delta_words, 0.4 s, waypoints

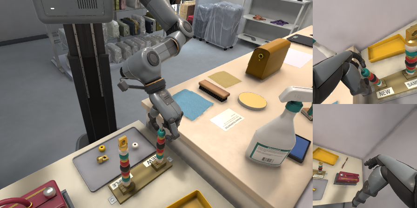R -323 55 360, 0 100 0, 24 0 -97, 96, tips 17 -13 122, 29 106 123, 6 107 125, -18 107 121. L 39 437 417, -4 100 -6, -76 1 65, 20, tips 17 -21 107, 26 -70 109, 6 -44 69, -13 -41 62. Base. Camera 606, 3 61 79, 100 -4 0

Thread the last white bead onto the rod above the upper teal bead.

R right 0 L right 2 away 2 tipaway 0 open 1t500500500i500500500m500500506r500501504 B501500500
